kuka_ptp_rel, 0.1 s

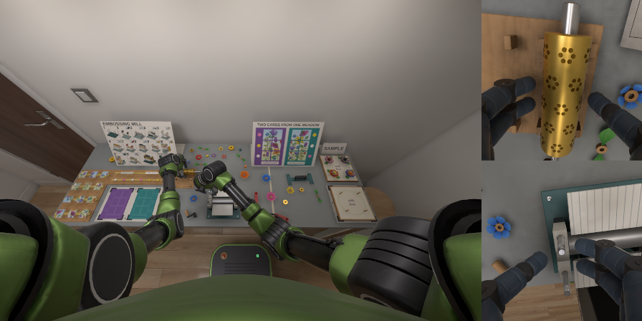R joints -44 14 87 27 -74 135, 419 169 136, -1 -4 -100, -3 -100 4, 27, tips 0 -22 145, 12 21 147, -12 22 146. L joints 18 15 68 16 -45 155, 601 362 31, 0 0 -100, 100 -1 0, 52, tips 0 35 145, 12 -34 147, -12 -34 146. Torso joints 746. Base. Head 0 57. Camera 104 2 938, 54 0 -84, 0 -100 0

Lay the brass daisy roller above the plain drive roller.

R: PTP_REL {A1 0.03, A2 0.06, A3 0.12, A4 0.00, A5 -0.17, A6 0.05}
R: GRIP(26.7)
